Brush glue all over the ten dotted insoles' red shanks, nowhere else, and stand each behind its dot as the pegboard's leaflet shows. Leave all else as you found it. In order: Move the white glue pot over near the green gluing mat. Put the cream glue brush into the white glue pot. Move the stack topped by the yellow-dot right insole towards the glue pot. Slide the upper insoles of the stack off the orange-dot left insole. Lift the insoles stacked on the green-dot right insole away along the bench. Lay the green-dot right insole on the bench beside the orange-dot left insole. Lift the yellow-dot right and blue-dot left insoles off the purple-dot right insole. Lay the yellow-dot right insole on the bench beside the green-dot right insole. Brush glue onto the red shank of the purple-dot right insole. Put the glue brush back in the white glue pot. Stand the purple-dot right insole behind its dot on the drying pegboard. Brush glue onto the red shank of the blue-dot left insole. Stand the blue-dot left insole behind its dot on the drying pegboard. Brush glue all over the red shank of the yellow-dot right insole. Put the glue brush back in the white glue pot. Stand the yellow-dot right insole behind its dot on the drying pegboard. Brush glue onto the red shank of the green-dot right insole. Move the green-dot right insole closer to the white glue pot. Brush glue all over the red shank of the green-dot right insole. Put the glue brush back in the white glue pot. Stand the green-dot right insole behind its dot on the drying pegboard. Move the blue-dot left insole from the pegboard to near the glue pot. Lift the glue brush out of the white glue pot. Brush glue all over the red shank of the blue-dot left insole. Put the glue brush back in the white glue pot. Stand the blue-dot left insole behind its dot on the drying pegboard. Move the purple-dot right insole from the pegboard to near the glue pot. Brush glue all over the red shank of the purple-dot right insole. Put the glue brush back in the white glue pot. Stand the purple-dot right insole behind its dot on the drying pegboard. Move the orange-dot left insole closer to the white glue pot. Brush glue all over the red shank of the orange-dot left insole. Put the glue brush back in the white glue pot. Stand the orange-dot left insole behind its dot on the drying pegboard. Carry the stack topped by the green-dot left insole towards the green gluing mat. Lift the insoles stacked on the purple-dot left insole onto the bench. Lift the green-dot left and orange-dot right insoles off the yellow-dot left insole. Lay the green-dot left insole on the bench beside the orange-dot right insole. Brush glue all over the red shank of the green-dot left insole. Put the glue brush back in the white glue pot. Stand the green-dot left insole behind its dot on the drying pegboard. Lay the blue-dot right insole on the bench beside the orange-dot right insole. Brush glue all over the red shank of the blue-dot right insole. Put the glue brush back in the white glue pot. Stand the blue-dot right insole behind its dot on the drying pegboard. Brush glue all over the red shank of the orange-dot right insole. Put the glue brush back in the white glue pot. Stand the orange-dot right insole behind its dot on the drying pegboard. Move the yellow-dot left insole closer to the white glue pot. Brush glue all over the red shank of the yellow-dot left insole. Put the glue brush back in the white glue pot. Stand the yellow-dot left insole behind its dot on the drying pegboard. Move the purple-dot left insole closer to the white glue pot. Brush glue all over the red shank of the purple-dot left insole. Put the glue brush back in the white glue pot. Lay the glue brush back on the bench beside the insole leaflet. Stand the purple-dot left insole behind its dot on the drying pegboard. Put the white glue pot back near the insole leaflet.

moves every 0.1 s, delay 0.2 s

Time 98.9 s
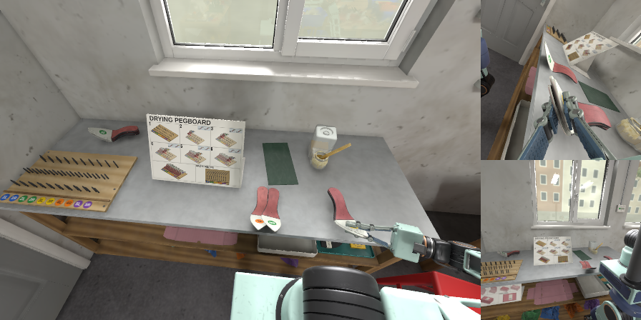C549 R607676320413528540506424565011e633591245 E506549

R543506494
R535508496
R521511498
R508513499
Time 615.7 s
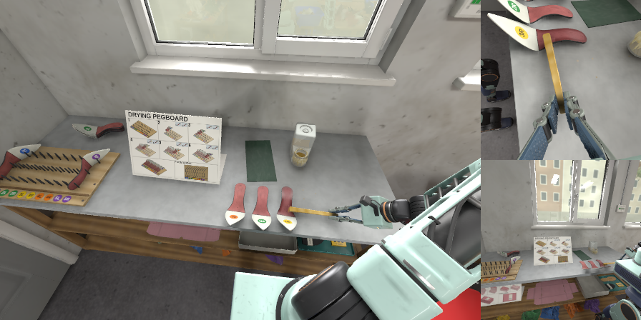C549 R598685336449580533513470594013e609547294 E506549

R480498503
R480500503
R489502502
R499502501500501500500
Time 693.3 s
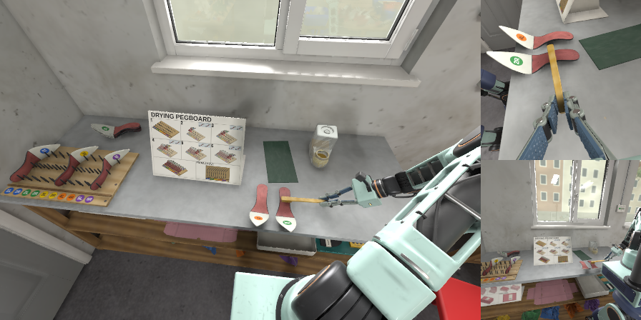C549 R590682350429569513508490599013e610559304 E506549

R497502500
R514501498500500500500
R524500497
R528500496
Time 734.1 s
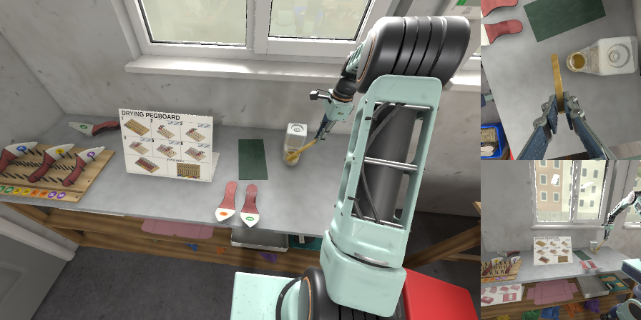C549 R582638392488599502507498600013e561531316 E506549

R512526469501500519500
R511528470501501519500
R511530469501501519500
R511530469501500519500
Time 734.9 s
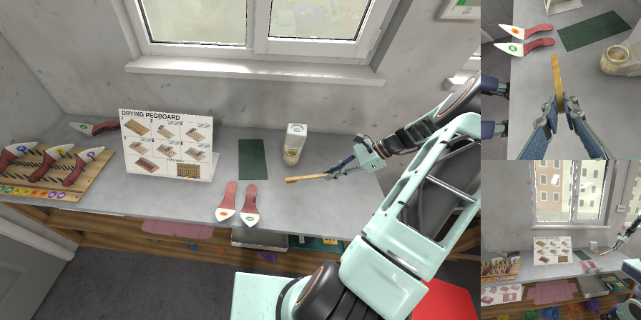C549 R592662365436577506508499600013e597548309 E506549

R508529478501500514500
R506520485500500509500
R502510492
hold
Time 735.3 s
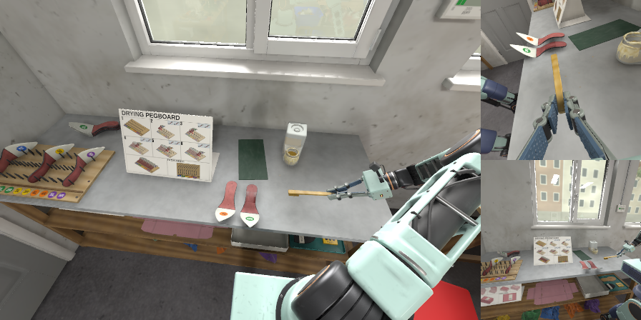C549 R597676353419558508510499600013e613570306 E506549

R500500500
hold
hold
B500501500
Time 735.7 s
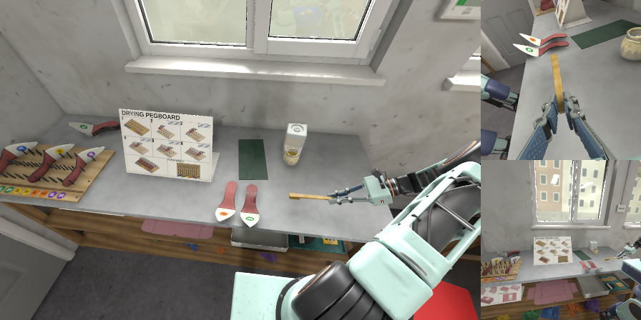C549 R598679351417555508510500600013e615573305 E506549

B500505500
B500511500
B500517500
B500522500
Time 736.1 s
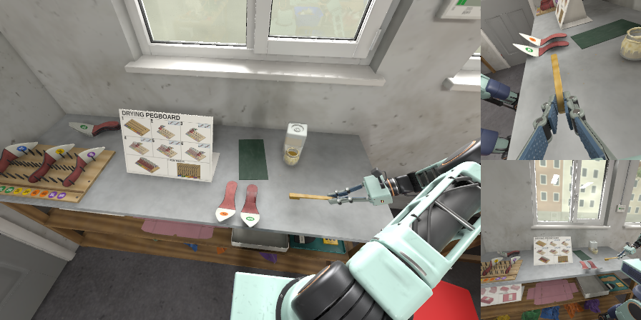C549 R597679351417555508510500600013e614573305 E506549

B500526500
B500530500
B500532499
B501534499
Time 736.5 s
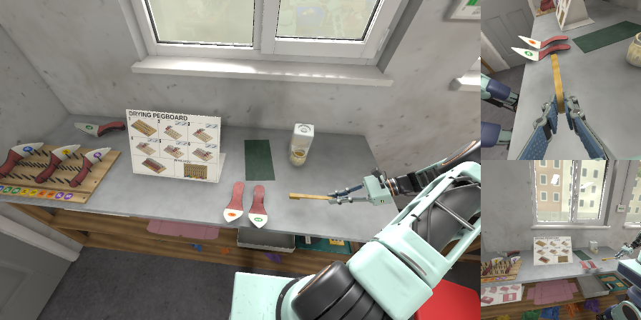C549 R598679351417555508510500600013e613573306 E506549

B501535500
B500535500
B500533500
B500531500
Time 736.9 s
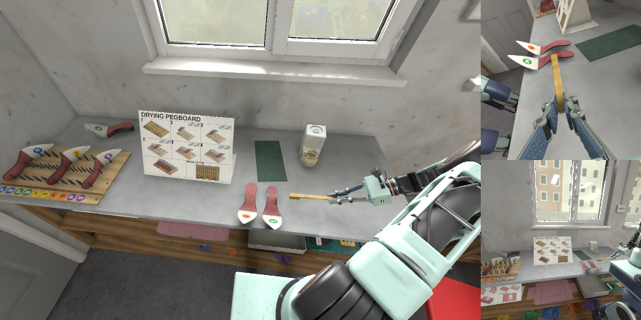C549 R598679351417555508510500600013e614573305 E506549

R500500500500500501500 B500528500
B500524500
B500519500
B500514500
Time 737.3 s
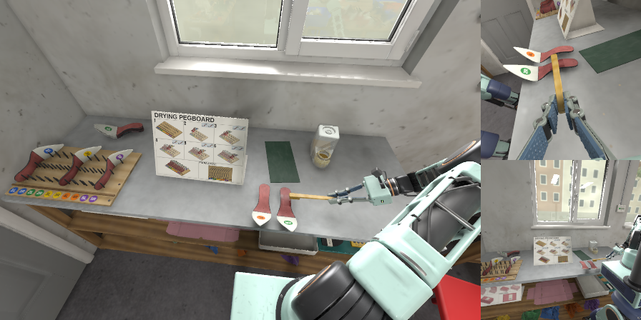C549 R598679351417555508510500600013e615573305 E506549

B500508500
hold
hold
hold
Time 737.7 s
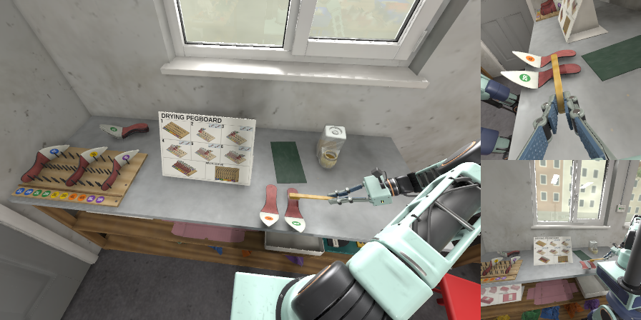C549 R598679351417555508510500600013e615574305 E506549

hold
R499503508496500500500
R499507516492500500500
R499509519490499501500
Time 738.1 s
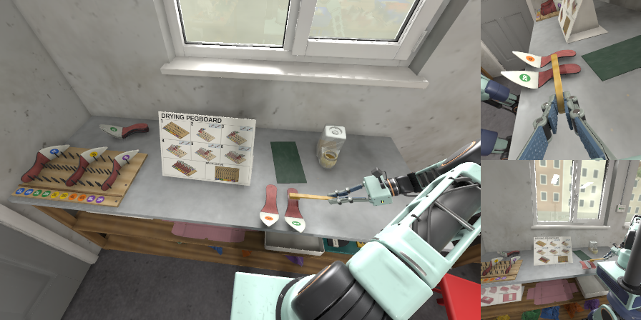C549 R598679351417555508510500600013e615574305 E506549

R499508517491499501500
R499508510495500500500
R499509506498501500500
R497510514497501500500
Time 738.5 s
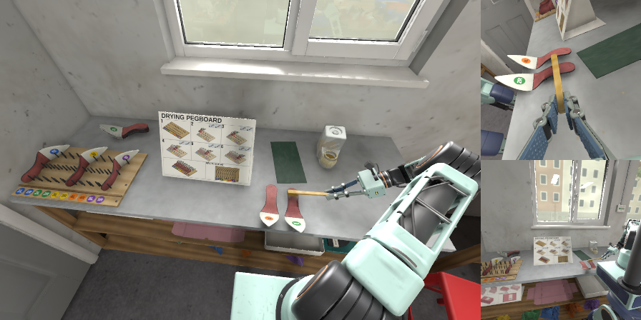C549 R597681358416555500508512599013e611583312 E506549

R494510524494500501500
R494507517495500500500
R500504504
R513500497
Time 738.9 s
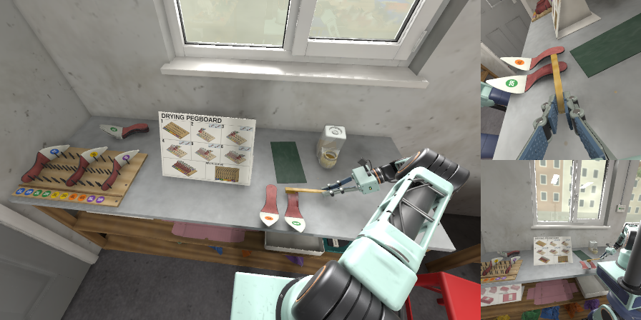C549 R596686365416554496508520598013e608593317 E506549

R524500496500500499500
R529501497
R526500497
R505498499
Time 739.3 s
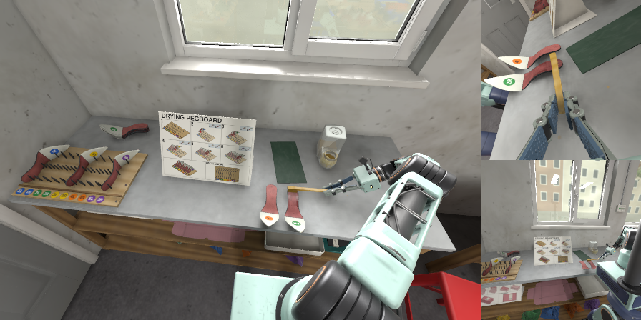C549 R601687365417555496509521597013e609598316 E506549

R481497502
R468498504
R470500504
R483501502500499499500
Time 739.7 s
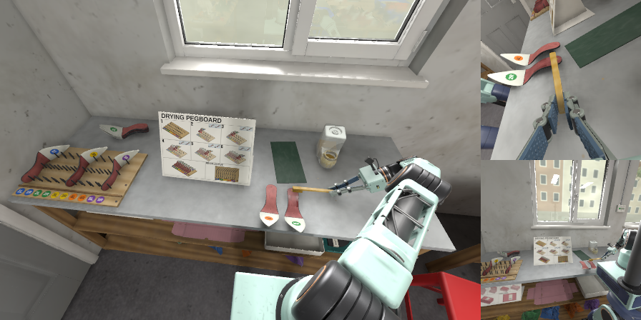C549 R603686365416555496509521597013e609601316 E506549

R499502500
R514502498
R524501497
R529500497500500499500
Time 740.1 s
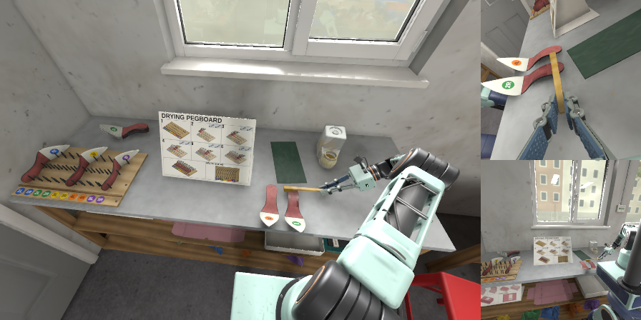C549 R595687366417556495508521597013e607593318 E506549

R526500497
R505498499
R481497502
R469497504
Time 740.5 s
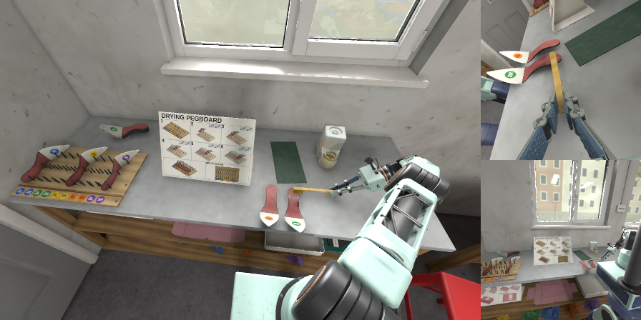C549 R607687365418557494508521597013e609605315 E506549

R470500504
R483502502
R498502500500500499500
R514501498
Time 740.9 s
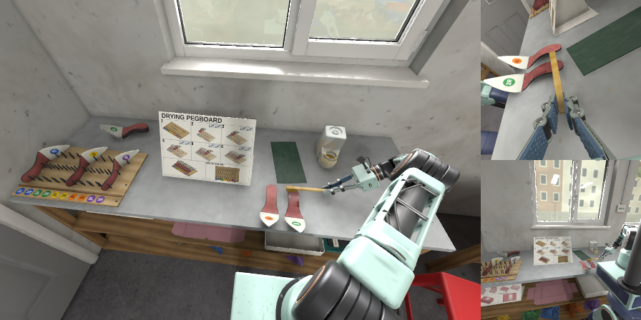C549 R596686366418557495508521597013e607593318 E506549

R525500497
R529500497
R525500497
R504499499
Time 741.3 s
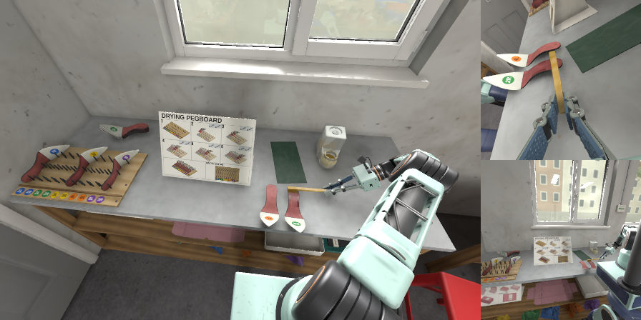C549 R601687365418558495508521597013e608596317 E506549

R481497502
R469497504500500499500
R471500504
R484502502
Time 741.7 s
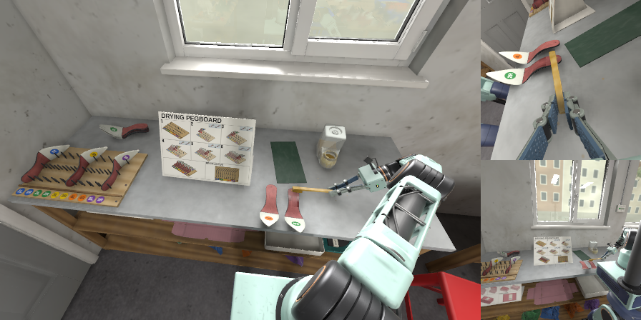C549 R603686365418557495509521597013e609598316 E506549

R499502500
R514501498500500499500
R524501497
R529500497
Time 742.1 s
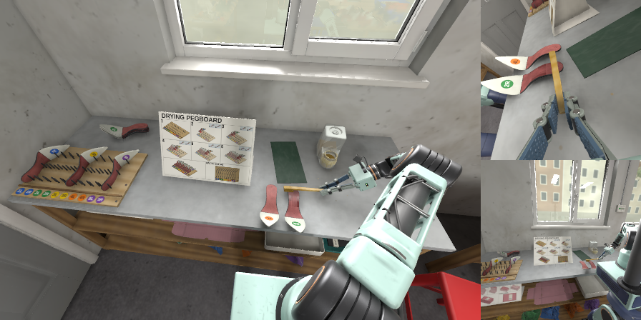C549 R595687366419558495509521597013e607591318 E506549

R526500497499500500500
R504498500
R481497502
R469498503
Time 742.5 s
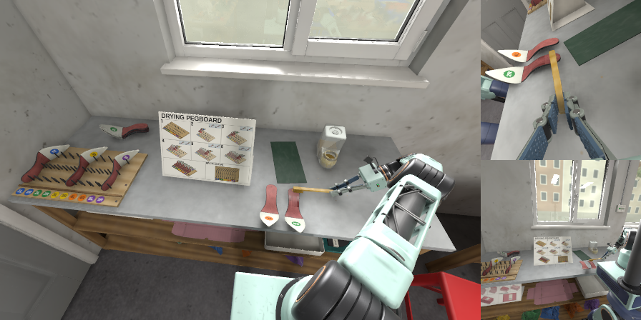C549 R606687365419559494509521597013e609601316 E506549

R471500503
R483502502500499499500
R499502501
R513501499
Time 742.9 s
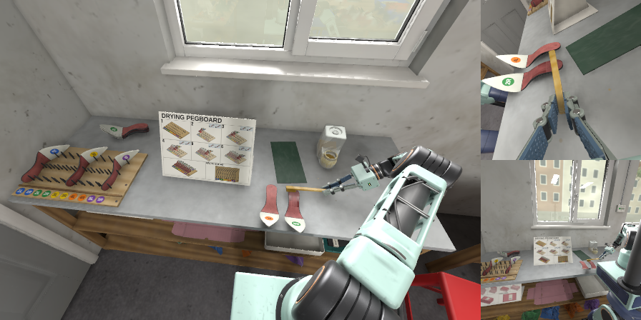C549 R596686366420559494509522597013e607590318 E506549

R524500497
R529500496
R526500497500500499500
R504499500
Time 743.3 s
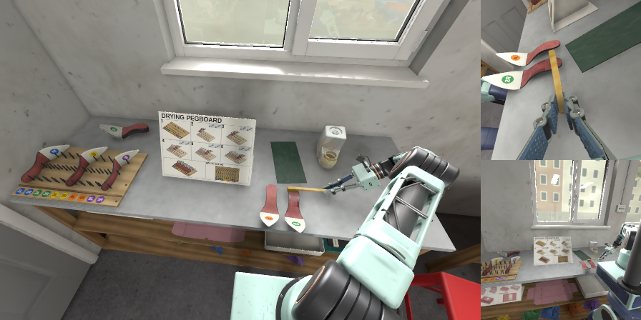C549 R601686366420560494508522597013e607594317 E506549

R481497502
R469498504
R471500503
R484502502
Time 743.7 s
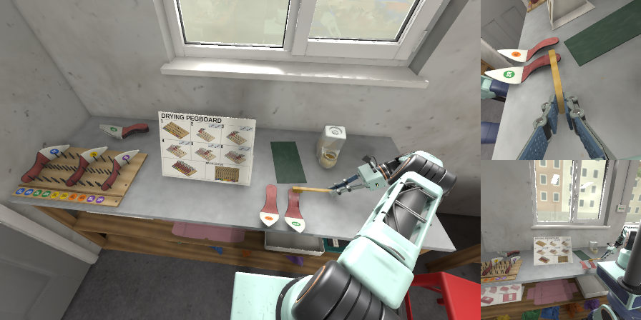C549 R603686365420560494509522597013e608595317 E506549

R499502500500500500500
R513501499
R524500497500500499500
R529500497
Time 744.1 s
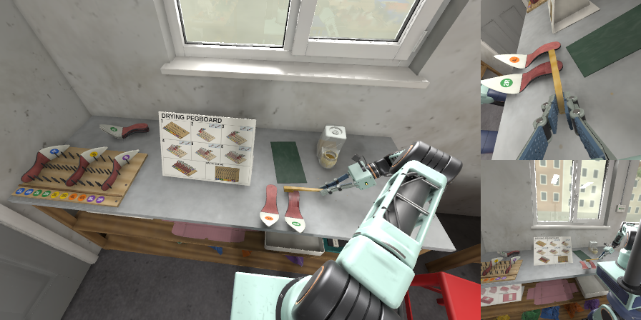C549 R595686366421561493509522597013e606589319 E506549

R527500497
R504497497501500500500
R481493495503500500500
R477491483509500498500
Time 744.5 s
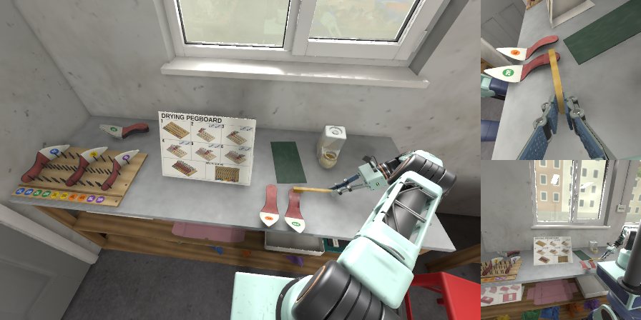C549 R607686365421561493509522597013e608598316 E506549

R484493471514500498500
R489495467515500498500
R493497478510499499500
hold
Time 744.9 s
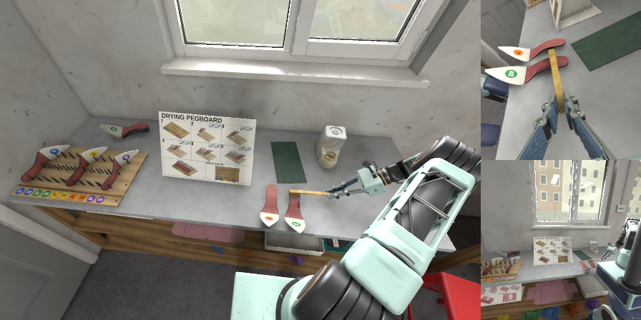C549 R599684358422563502510509599013e610577312 E506549

R500500499
hold
R500500501
R503501509493503501500
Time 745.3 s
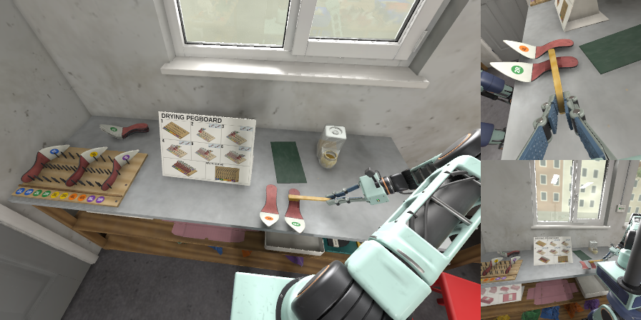C549 R598683352423563507509500600013e612571307 E506549

R507503518485506502500
R512507528485504502500
R513511533490502502500
R498509523494501501500
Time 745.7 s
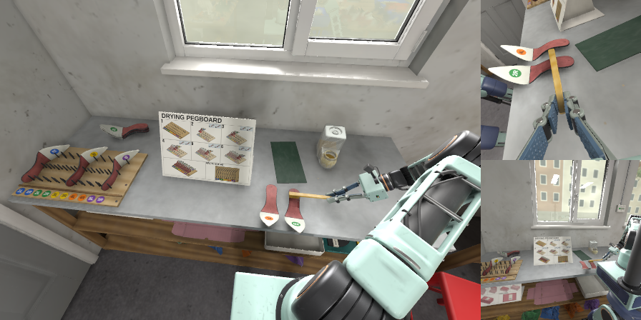C549 R599683356422563503513511599013e611576311 E506549

R477504510
R478501503
R494501500501500499500
R512501498
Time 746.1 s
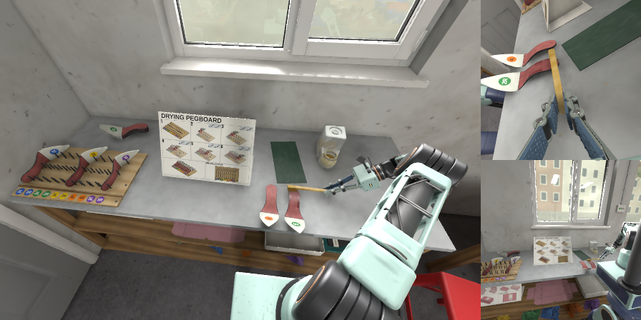C549 R597687366421561497514522597013e607587318 E506549

R524500496500500499500
R530500495
R529501495
R510499498
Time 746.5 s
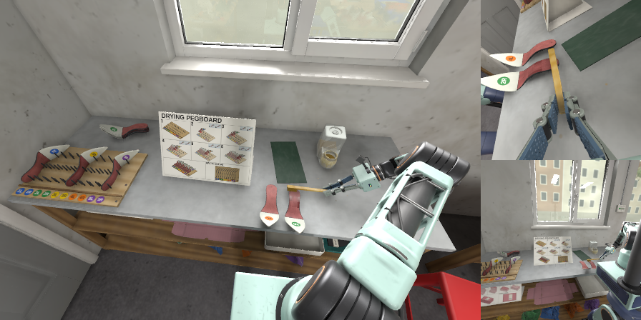C549 R601687365422562498514521597013e608588317 E506549

R485497502
R470497506500499499500
R468500506
R480502504
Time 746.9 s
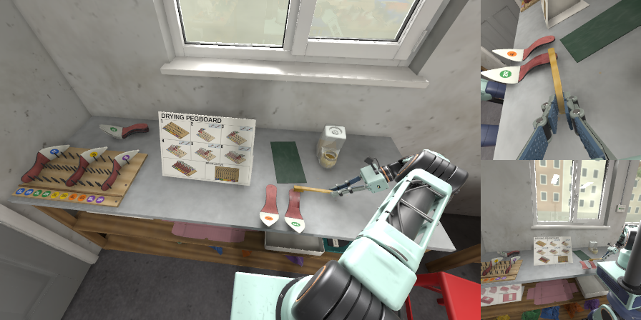C549 R604687365422562498514521597013e609591316 E506549

R495502501
R512501498500500499500
R524500495
R530500494
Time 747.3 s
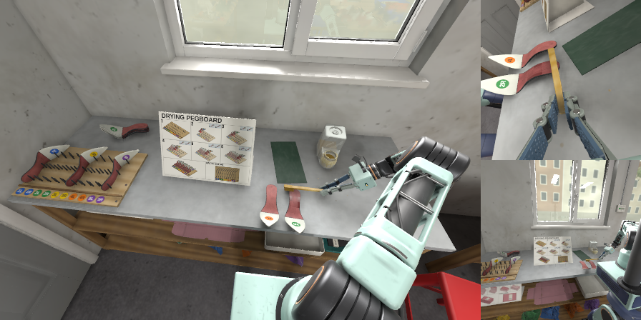C549 R596687366422563497514521597013e606585318 E506549

R529501495
R509499499
R484497503
R470497505500500499500
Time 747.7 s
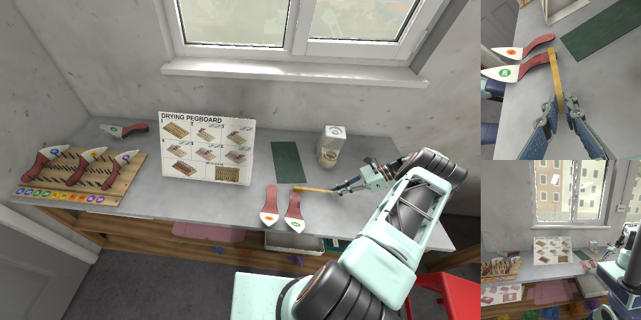C549 R607687364423564497514521597013e609593316 E506549

R469499506
R480501504
R495503501
R511502498500500500500
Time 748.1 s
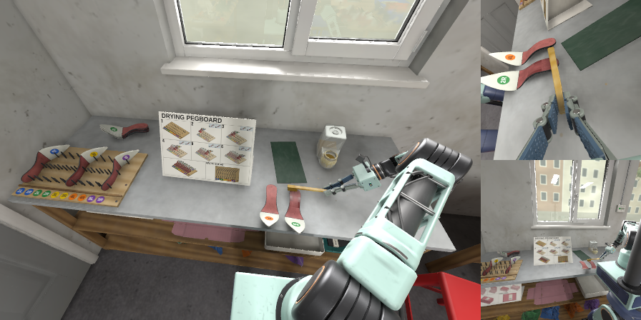C549 R598686366423564497514521597013e606584318 E506549

R523500496500500499500
R530500494
R530500494
R511499498
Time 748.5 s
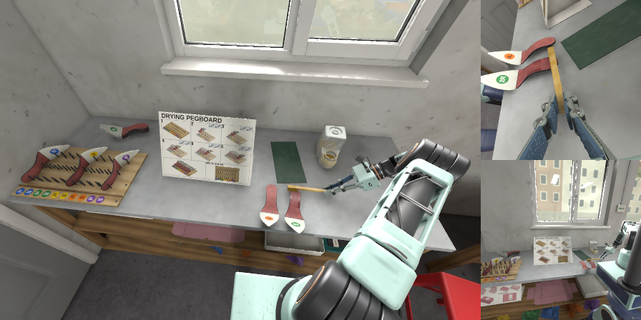C549 R601687365424565497514521597013e607586317 E506549

R485497503
R470497506
R468500506
R480502504
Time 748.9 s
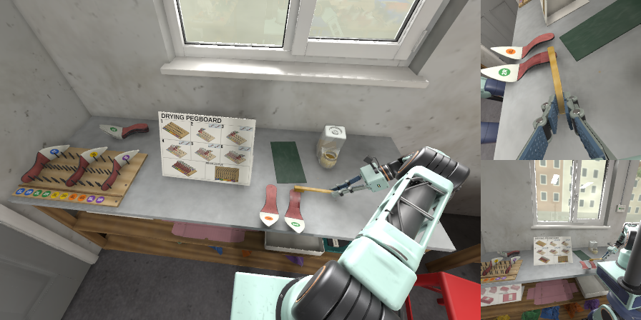C549 R605686365424565497514521597013e608589316 E506549

R495502501499499499500
R512501498
R523501496
R530500494
